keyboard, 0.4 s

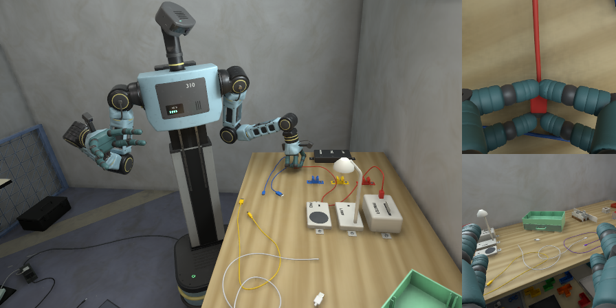R -335 275 681, 84 6 -54, -54 11 -83, 112, tips 19 -66 131, 19 66 131, -19 66 131, -19 -66 131. L 236 611 1061, 15 98 -11, -56 0 -83, 0, tips 19 6 109, 19 -7 109, -19 -9 109, -19 9 109. Base. Camera 617, -5 43 90, 99 11 0

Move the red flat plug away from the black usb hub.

L> a1 f5 s1 i1 q1 j1
